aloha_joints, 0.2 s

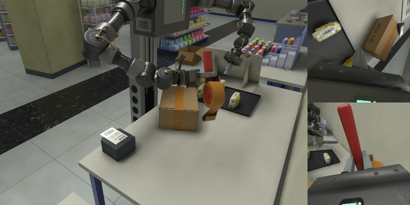R joints 33 69 -69 107 16 22 33, 537 -281 1139, 61 79 0, 70 -54 47, 22. L joints 78 42 -109 109 -36 3 118, 451 136 997, -5 -59 -80, -52 -67 53, 0. Torso joints 913. Base. Camera 901 -1108 1494, -56 67 -49, 77 64 0
[1.367, 0.736, -1.903, 1.894, -0.626, 0.060, 2.067, 0.00, 0.582, 1.200, -1.206, 1.862, 0.286, 0.389, 0.580, 0.20, 0.913, 0.000, 0.000, 0.000]

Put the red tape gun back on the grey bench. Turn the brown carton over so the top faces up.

[1.364, 0.740, -1.904, 1.883, -0.623, 0.072, 2.055, 0.00, 0.584, 1.196, -1.207, 1.871, 0.285, 0.369, 0.572, 0.00, 0.913, -0.001, 0.000, 0.040]
